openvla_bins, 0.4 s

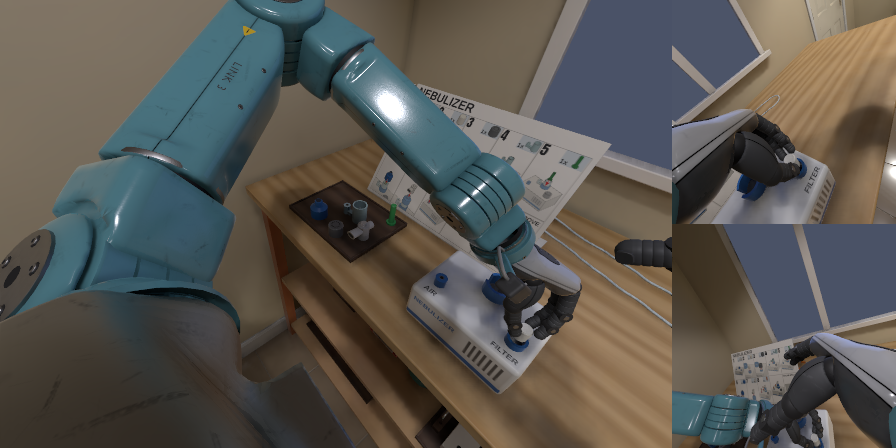R 239 -4 201, -47 -21 86, 84 -38 37, 96, tips 15 -12 123, 21 106 124, 4 106 125. L 257 139 391, 4 87 49, -99 9 -8, 14, tips 15 -32 125, 24 -62 126, 6 -62 125. Base. Head 53 42. Camera 494, 0 -74 -67

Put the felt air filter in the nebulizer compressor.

128 128 128 128 128 128 255 128 128 128 128 128 128 128 128 128 128 131 130 121 131 125 33 128 128 128 128 128 128 128 128 128 128 128 128 128 128
